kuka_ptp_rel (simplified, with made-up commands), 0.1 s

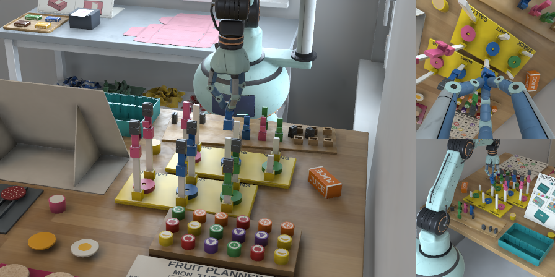R joints -8 32 70 -2 70 -80, 581 78 212, 1 -1 -100, 2 100 -1, 6, tips 0 -11 145, 10 5 146, -9 5 146. Torso joints 291. Base. Camera 1990 338 862, -87 -19 -46, -22 98 1

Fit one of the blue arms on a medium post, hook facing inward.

PTP_REL {A1 0.11, A2 0.12, A3 0.61, A4 0.26, A5 -0.79, A6 -0.22}
GRIP(0.0)
